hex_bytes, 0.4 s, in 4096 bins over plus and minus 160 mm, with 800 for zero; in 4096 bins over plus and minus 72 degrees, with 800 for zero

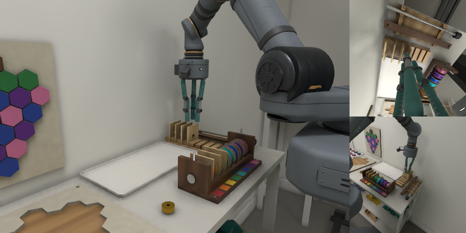R 63 201 842, 0 100 1, 93 0 37, 24. Base. Camera 308, 0 23 97, 100 0 0

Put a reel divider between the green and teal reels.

8087F68AD800800800CF8800800800
